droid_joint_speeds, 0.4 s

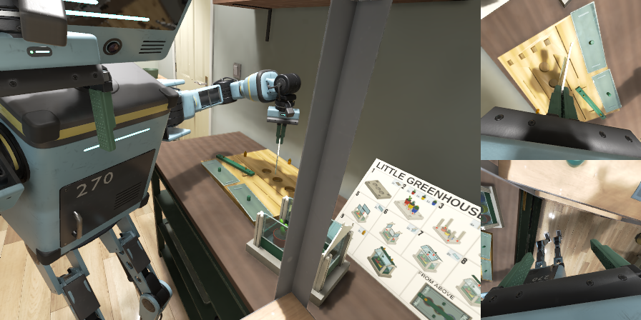R joints 153 46 -84 103 -51 115 -112, 367 -228 467, 0 0 -100, 0 -100 0, 110. L joints 119 95 -81 111 -85 105 -52, 345 529 240, 1 1 -100, -94 -35 -1, 2. Torso joints 443. Base. Camera 657 -350 600, -43 79 -44, 86 50 7

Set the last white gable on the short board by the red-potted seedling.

[-0.01, 0.00, 0.00, 0.01, 0.00, 0.00, 0.00, 0.00, 0.01, -0.53, 0.11, 0.16, 0.17, 0.07, 0.09, 1.00, 0.002, 0.000, 0.000, 0.000]
